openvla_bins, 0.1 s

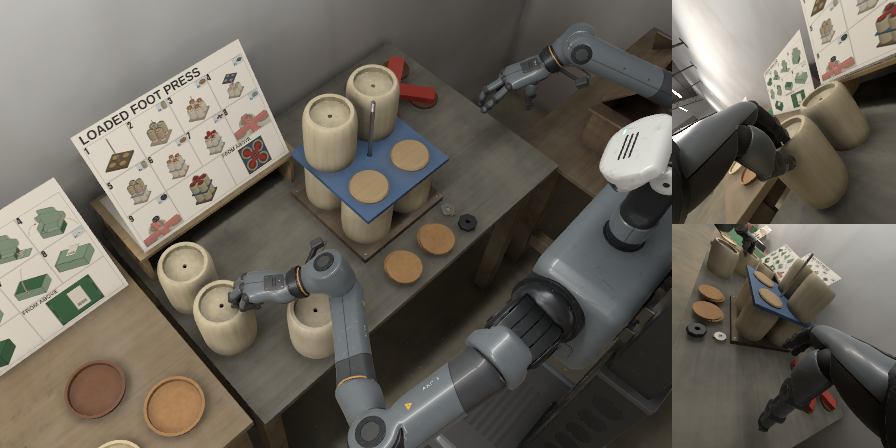R 417 -290 1602, -17 54 82, -98 2 -22, 96, tips 17 -13 122, 29 107 123, 6 107 124, -13 40 66. L -189 160 1376, -45 51 74, 89 17 42, 12, tips 16 -30 123, 25 -59 124, 6 -59 125, -13 -41 58. Base. Camera 1399, 0 -53 -84

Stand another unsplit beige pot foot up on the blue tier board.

128 128 128 128 128 128 255 128 128 128 128 128 128 128 128 128 128 128 128 132 121 123 127 128 128 0 128 128 128 128 128 128 128 128 128 128 128 128 128 128 128
